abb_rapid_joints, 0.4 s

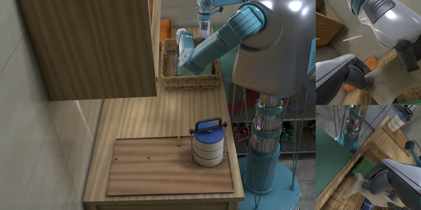R joints 58 27 -69 82 70 -82 -73, 462 -145 163, 27 -32 -91, -45 79 -42, 0, tips 16 40 123, 22 55 125, 5 55 125. L joints 43 9 -62 69 25 -25 22, 552 -73 161, 27 -33 -91, -71 56 -42, 2, tips 14 -41 123, 21 -58 126, 2 -58 125. Torso joints 454. Base. Camera -564 1364 1221, 53 -57 -63, -77 -64 -7
T_ROB_R: MoveAbsJ [57.7,27.0,-69.4,82.3,70.0,-81.6,-73.0], vmax, fine, tool0;
T_ROB_R: g_MoveTo 0.4;
T_ROB_R: Set_thumb [16.4,40.0,123.3];
T_ROB_R: Set_index [22.2,55.4,125.4];
T_ROB_R: Set_middle [4.6,55.4,124.8];
T_ROB_L: MoveAbsJ [43.4,8.7,-62.4,69.0,25.0,-24.8,22.0], vmax, fine, tool0;
T_ROB_L: g_MoveTo 1.7;
T_ROB_L: Set_thumb [14.0,-41.5,122.8];
T_ROB_L: Set_index [21.0,-58.2,125.5];
T_ROB_L: Set_middle [2.5,-58.1,125.5];
Set_torso [454.4];
Set_base [0.0,0.0,0.0];

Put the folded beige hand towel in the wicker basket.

T_ROB_R: MoveAbsJ [55.4,24.7,-71.5,85.5,65.7,-80.6,-66.9], vmax, fine, tool0;
T_ROB_R: g_MoveTo 0.0;
T_ROB_R: Set_thumb [19.9,71.9,106.5];
T_ROB_R: Set_index [19.1,32.7,114.2];
T_ROB_R: Set_middle [5.0,44.4,119.0];
T_ROB_L: MoveAbsJ [38.4,13.9,-61.0,75.3,22.8,-23.6,22.3], vmax, fine, tool0;
T_ROB_L: g_MoveTo 0.0;
T_ROB_L: Set_thumb [19.5,-71.9,106.5];
T_ROB_L: Set_index [19.5,-35.0,114.6];
T_ROB_L: Set_middle [4.4,-45.2,119.0];
